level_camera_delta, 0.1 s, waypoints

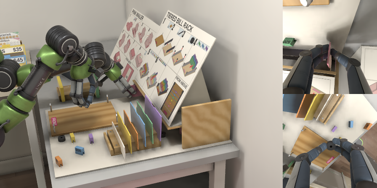R -206 548 1188, 1 100 0, -53 1 -85, 14, tips 0 -15 145, 12 15 146, -12 18 147. L -74 651 1473, 57 82 2, -13 6 99, 0, tips 0 7 144, 12 -7 145, -12 -6 145. Base. Camera 691, -2 41 91, 100 5 0

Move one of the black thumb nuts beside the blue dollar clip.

R469500467500508501487t500514494i500489496m500486495 L500500500500499500501t500478488i500523487m500526483 B500500500
